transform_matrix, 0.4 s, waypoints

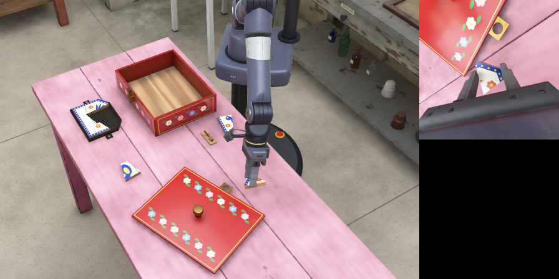R 637 98 64, 38 -3 -93, -86 -37 -34, 45. Base. Camera 1728 187 1363, -68 -14 -72, -19 98 -1
matrix: 0.337 -0.862 0.379 0.637 -0.927 -0.374 -0.028 0.098 0.166 -0.342 -0.925 0.064; gripper: 0.045
base: 0.000 0.000 0.000

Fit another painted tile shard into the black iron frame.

matrix: -0.154 -0.811 0.564 0.616 -0.985 0.171 -0.023 -0.023 -0.078 -0.559 -0.825 0.075; gripper: 0.036
